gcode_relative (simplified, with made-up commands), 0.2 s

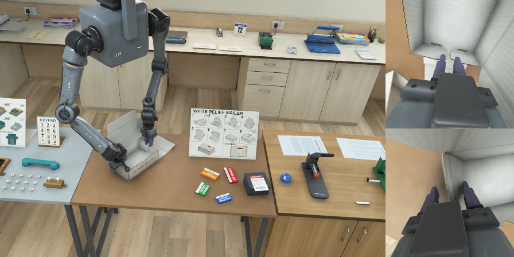R 165 -200 44, -37 15 -92, -10 98 20, 60. L 155 48 82, 0 -1 -100, -99 -12 0, 23. Base. Camera 1461 -1018 1442, -54 60 -59, 72 69 4

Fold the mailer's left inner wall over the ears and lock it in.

T1 G91 G1 X1.0 Y4.2 Z-4.9 A-10.5 B1.6 C0.2 S59.7
T2 G91 G1 X0.0 Y0.0 Z0.0 A0.0 B0.0 C0.0 S24.2
